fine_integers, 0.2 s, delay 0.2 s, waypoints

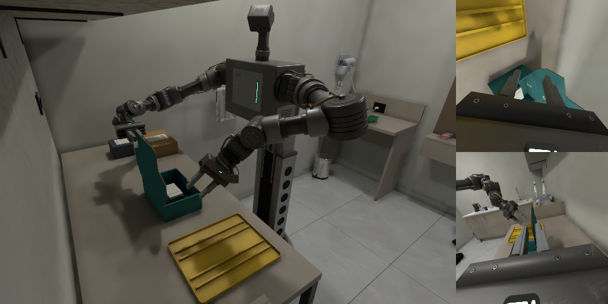R 642 -23 262, -1 100 0, 100 1 1, 15. L 559 291 168, 64 -28 -72, 66 -28 70, 47. Base. Camera 867 902 633, -52 -74 -43, -82 57 2
64235,-2332,26184,-11960,-12225,-12138,1538,55886,29080,16838,20391,13368,5378,4686,0,0,0

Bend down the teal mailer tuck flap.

61199,-1447,25184,-9963,-14927,-14814,0,55933,29064,16960,20389,13360,5385,0,-4,0,4
